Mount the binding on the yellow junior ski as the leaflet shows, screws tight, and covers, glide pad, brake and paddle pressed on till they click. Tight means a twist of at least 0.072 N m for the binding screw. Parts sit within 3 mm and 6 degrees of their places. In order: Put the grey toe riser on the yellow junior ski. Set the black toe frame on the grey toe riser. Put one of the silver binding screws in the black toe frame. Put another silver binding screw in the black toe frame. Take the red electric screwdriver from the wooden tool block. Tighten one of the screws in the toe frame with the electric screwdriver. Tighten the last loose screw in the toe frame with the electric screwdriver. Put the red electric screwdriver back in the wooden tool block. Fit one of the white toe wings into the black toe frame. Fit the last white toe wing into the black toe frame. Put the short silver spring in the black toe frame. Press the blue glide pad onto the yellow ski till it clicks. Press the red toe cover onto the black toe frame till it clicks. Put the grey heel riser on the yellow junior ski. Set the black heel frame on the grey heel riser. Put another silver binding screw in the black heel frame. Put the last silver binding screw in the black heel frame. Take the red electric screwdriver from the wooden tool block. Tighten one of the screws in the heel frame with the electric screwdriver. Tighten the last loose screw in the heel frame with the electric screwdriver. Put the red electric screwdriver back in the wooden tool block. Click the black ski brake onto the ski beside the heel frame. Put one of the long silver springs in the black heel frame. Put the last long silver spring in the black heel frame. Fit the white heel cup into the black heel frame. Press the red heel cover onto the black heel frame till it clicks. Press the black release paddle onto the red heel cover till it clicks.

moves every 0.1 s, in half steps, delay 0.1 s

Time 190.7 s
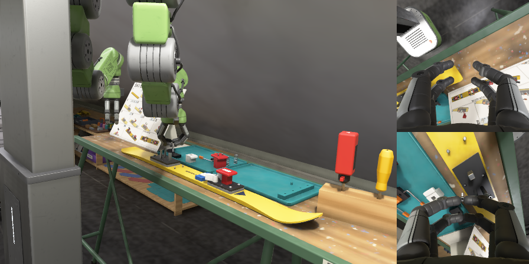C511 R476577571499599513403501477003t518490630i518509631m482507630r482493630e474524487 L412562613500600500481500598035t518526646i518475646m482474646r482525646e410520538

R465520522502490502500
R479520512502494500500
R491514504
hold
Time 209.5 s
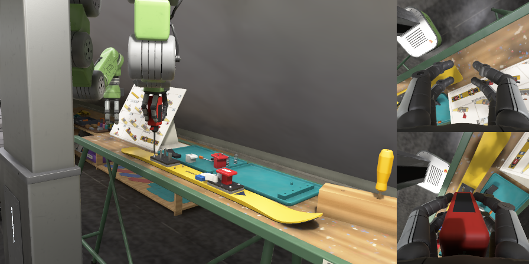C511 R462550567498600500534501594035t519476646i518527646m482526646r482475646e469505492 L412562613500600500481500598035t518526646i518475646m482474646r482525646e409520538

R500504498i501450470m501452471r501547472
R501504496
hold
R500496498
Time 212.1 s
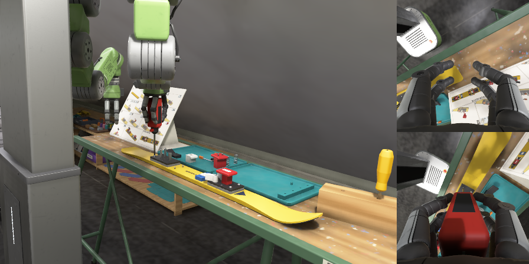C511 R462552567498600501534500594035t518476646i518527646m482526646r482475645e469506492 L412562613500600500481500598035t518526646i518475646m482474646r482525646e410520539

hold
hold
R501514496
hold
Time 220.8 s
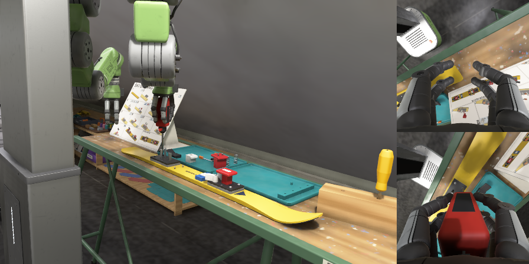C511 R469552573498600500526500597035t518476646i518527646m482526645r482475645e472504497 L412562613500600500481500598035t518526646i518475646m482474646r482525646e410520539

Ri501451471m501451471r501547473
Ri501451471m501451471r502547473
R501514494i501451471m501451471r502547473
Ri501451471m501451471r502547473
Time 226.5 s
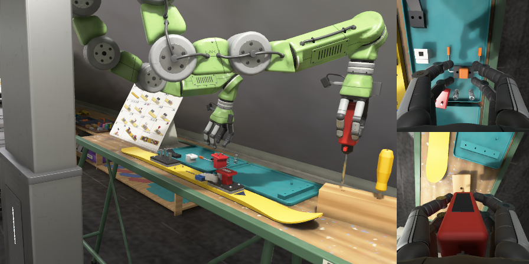C511 R598539468496600500555502583035t518476646i518526646m482526645r482475646e525492456 L522576585486598516576500565034t518525646i518475646m482474646r482525646e459512544

Ri502451471m502451471r502547472
Ri502451471m502452471r502547472
Ri502451471m502452471r502547472
R496496501i502451471m502451471r502547472
R493494503i502451471m502451471r502547472 L493496503
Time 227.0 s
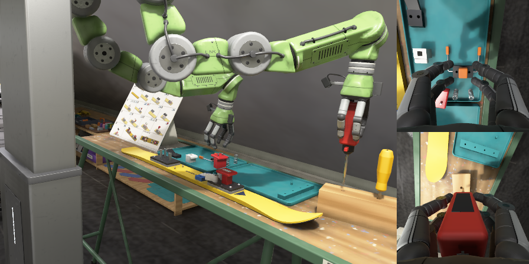C511 R598539468497600501556501583035t518476646i518526646m482526645r482475646e525492455 L522577585487598516576500564034t518525646i518475646m482474646r482525646e459512544

R493494505i502451471m502451471r502547472
Ri502451471m502452471r502547472
Ri502451471m502452471r502547472
Ri502451471m502452471r502547472
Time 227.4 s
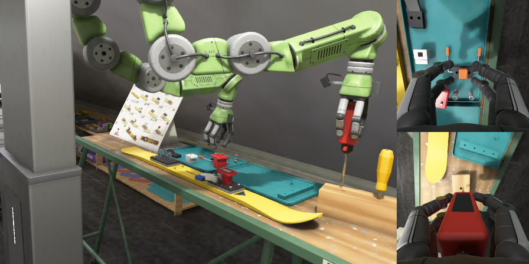C511 R598539468497600501556501583035t518476646i518526646m482526645r482475646e525492456 L521576585487598516576500564034t518525646i518475646m482474646r482525646e459513544

R496498497i502451471m502451471r502547472
R496500489i502451471m502451471r502547472
R493502484498500498500i502451471m502452471r502547472
R492506486i502451471m502452471r502547472
R493508493i502451471m502452471r502547472
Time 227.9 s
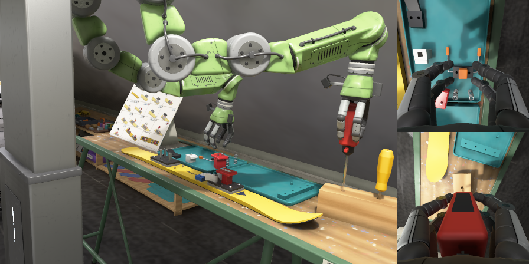C511 R598540467497600500556501583035t518476646i518526646m482526646r482475646e524493455 L522576585487598516576500564034t518525646i518475646m482474646r482525646e459513544

R496508497i502451471m502451471r502547472
R496510499i502451471m502451471r502547472
R496514501i502451471m502452471r502547472
R496518501i502451471m502452471r502547472
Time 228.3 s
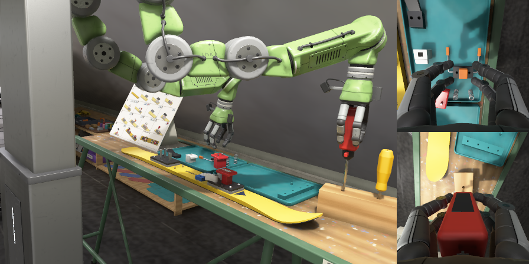C511 R597542465498600500556501583035t518476646i518526646m482526646r482475646e523495454 L522576585487598516576500564034t518525646i518475646m482474646r482525646e459513544

R496524501i502451471m502452471r502547472
R496530499i502451471m502451471r502547472
R496536499i502451471m502451471r502547472
R496536499i502451471m502452471r502547472
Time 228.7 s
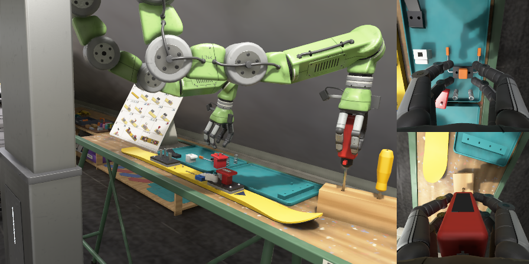C511 R597548466497600500556502583035t518476646i518526646m482526645r482475646e523498454 L522576585487598516576500564034t518525646i518475646m482474646r482525646e459513544

R496534499i502451471m502452471r502547472
R496528499i502451471m502452471r502547472
R496520499i502451471m502451471r502547472
R496510499i502451471m502451471r502547472
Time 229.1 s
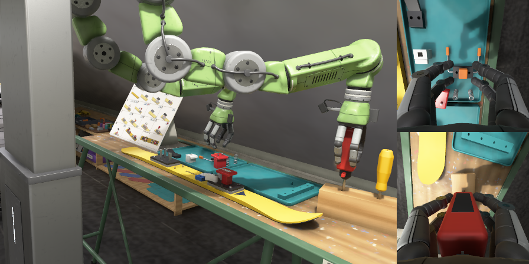C511 R597556466497600500556501583035t518476646i518526646m482526645r482475646e523503454 L522576585487598516576500564034t518525646i518475646m482474646r482525646e459513544

R496502501i502451471m502451471r502547472
Ri502451471m502452471r502547472
Ri502451471m502452471r502547472
R496496499i502451471m502452471r502547472
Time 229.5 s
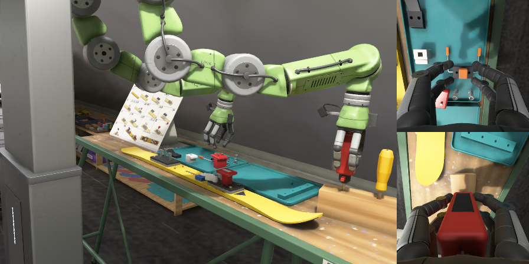C511 R597558466497600500556501583035t518476646i518526646m482526645r482475646e522504454 L522576585487598516576500564034t518525646i518475646m482474646r482525646e459513544

R496498499t500524492i501465485m501465485r501534485 L498502500
R496496499t500506499i500491498m500491498r500509498 L498514502
Rt500499500i500501500m500501500r500500501 L496526501
R496496499t500499499i500501500m500501500r500499500 L496534501
R496494501t500499499i500501500m500501500 L498534500
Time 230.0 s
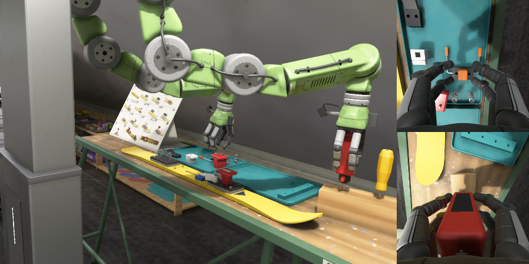C511 R597558465498600500556501583038t518474647i518528646m482527646r482474647e522504454 L522579586487598516576500564034t518525646i518475646m482474646r482525646e459513544

Rt500498500i500501500m500501500r500499499 L498530502
R498490502t500493500i500506500m500506500r500493499 L496522499
R496476499t500488500i500512500m500512500r500487499 L496510501
R496458499t500491500i500509500m500509500r500489500
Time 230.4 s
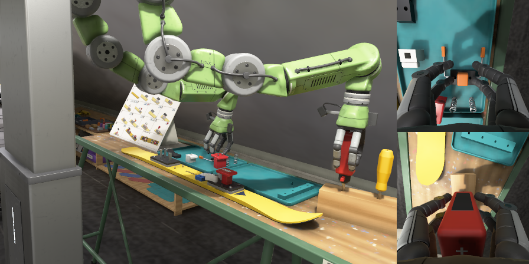C511 R597557466498600500556501583044t518471646i518530646m482530646r482471646e522504454 L522586586486598516576500565034t518525646i518475646m482474646r482525646e460514545

R496438499r500494500 L496498499
R498420500i500501500e512452502
R498408500
R494410497
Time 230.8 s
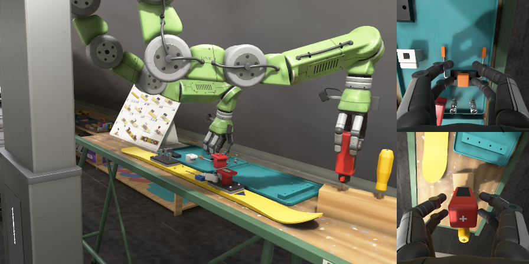C511 R597546465498600500556501583061t518462646i518539646m482539646r482461646e523498454 L521586586487598516576500564034t518525646i518475646m482474646r482525646e459514545

R480440488
R470464478
R468486476
R475494481
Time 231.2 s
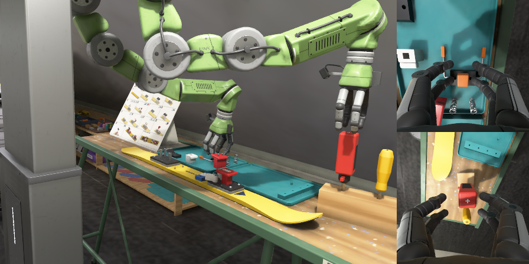C511 R594532463498600500556501583061t518462646i518539646m482539646r482461646e521490453 L522586586487598516576500564034t518525646i518475646m482474646r482525646e460513545

hold
R494500497
hold
R496498501
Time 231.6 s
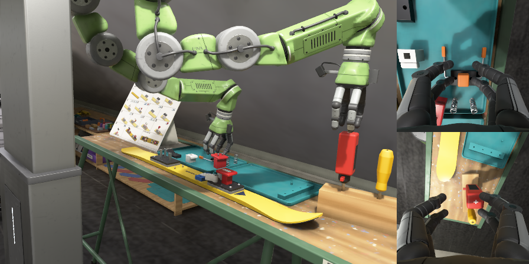C511 R591532461498600500556501583061t518462646i518539646m482539646r482461646e519490452 L521586586487598516576500564034t518525646i518475646m482474646r482525646e460513545

hold
hold
hold
Lt500499500i500501500r500499500
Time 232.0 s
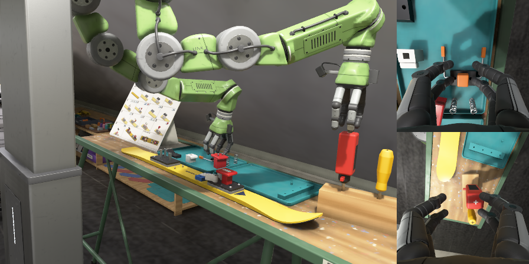C511 R591532461498600500556501583061t518462646i518539646m482539646r482461646e519490452 L522586586487598516576500564034t518525646i518475646m482474646r482525646e460513545

Lt500496500i500505500m500504500r500496500
Lt500496500
Lt500496500i500505500r500496500
Lt500496500i500505500m500504500r500496500
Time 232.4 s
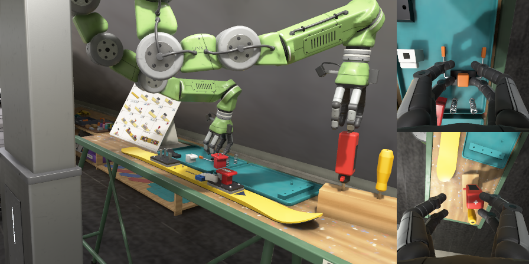C511 R591532461497600500556501583061t518462646i518539646m482539646r482461646e519490452 L522586586487598516576500564028t518522646i518478647m482477646r482523646e460513545

Lt500496500i500505500r500496500
Lt500496500i500505500m500504500r500496500
Lt500496500i500505500m500504500r500501500
Lt500496500i500505500r500501500
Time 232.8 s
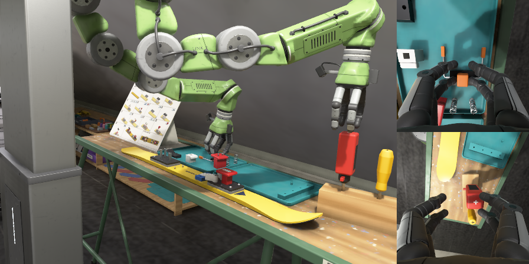C511 R591532461498600500556501583061t518462646i518539646m482539646r482461646e519490452 L522586586487598516576500564017t518517646i518484647m482480646r482519647e460513545

Lt500496500i500505500m500499500
Lt500496500i500505500
Lt500496500i500505500
Lt500496500i500505500
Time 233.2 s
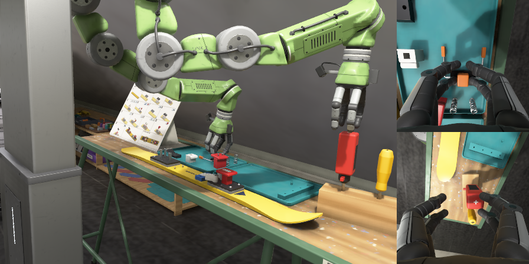C511 R591532461498600500556501583061t518462646i518539646m482539646r482461646e519490452 L522586586487598516576500564007t518512646i518489647m482481646r482520647e460513545

Lt500496500i500505500
Lt500496500i500504500
Lt500499500i500502499m500501500r500498500
Lt500490495i500516491m500516494r500483494
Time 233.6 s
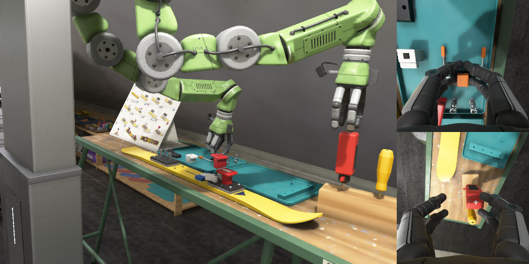C511 R591532461498600500556501583061t518462646i518539646m482539646r482461646e519490452 L522586586487598516576500564000t518507647i518494647m482480646r482520647e460513545

Lt500497500i500502499m500503500r500497500
Lt500499500i500502500m500501500r500499500
Lt500497499i500505498m500503499r500496499
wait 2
Lm500504499
Lt500497498i500505498
hold
Li500504498
Lt500498499
